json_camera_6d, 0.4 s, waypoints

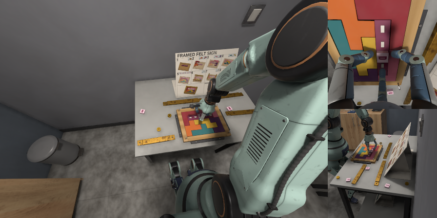R 238 37 693, 0 52 85, 38 -79 49, 52, tips 0 -32 147, 27 16 146, -34 20 148. Base. Camera 656, 0 -53 -85
{"arm": {"position": [0.238, 0.037, 0.693], "rotation": [-0.926, -0.323, 0.197, 0.378, -0.788, 0.486], "gripper": 0.052, "thumb": [0.000, -0.032, 0.147], "index": [0.027, 0.016, 0.146], "middle": [-0.034, 0.020, 0.148]}, "base": [0.000, 0.000, 0.000]}

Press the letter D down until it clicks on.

{"arm": {"position": [0.210, 0.039, 0.691], "rotation": [-0.926, -0.322, 0.197, 0.377, -0.788, 0.487], "gripper": 0.047, "thumb": [0.000, -0.031, 0.147], "index": [0.027, 0.016, 0.146], "middle": [-0.027, 0.016, 0.147]}, "base": [0.000, 0.000, 0.000]}
